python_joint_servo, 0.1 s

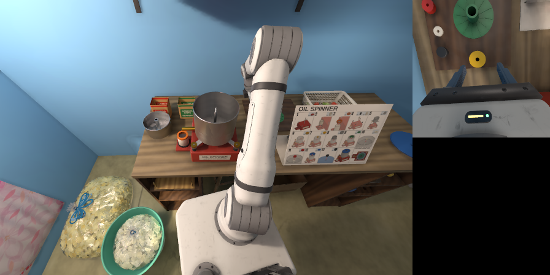R joints 23 37 93 -24 50 -86, 580 -293 115, -7 -31 -95, -98 20 0, 72. Torso joints 505. Base. Camera -4 132 689, 59 -14 -80, -24 -97 0
arm.servo_j([0.397, 0.643, 1.616, -0.421, 0.866, -1.496])
arm.gripper.move(0.072)
torso.move(0.505)
base.move(0.000, 0.000, 0.000)

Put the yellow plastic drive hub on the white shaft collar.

arm.servo_j([0.411, 0.715, 1.583, -0.430, 0.818, -1.483])
